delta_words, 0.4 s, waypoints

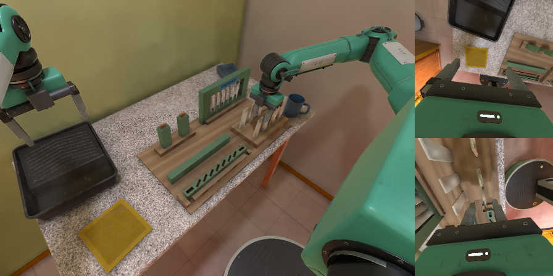R 225 549 624, 1 100 0, 69 0 -72, 40. L -330 350 349, 0 100 0, 69 0 72, 110. Camera 701, 2 74 68, 100 -3 0

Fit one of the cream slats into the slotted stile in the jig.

R left 1 down 28 tipaway 0 L right 0 tipaway 0
